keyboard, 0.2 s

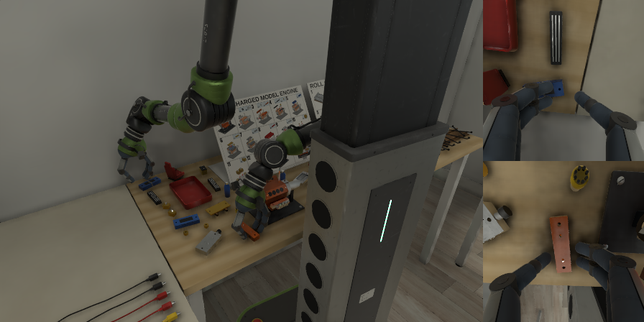R 9 622 690, 0 100 0, 77 0 64, 34, tips 0 -26 146, 12 25 147, -12 25 147. L -373 581 928, 0 100 0, -83 0 -55, 30, tips 0 25 145, 12 -23 146, -12 -23 146. Base. Camera 1421, -1 50 87, 100 3 0

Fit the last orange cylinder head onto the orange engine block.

R> x1 L> x1
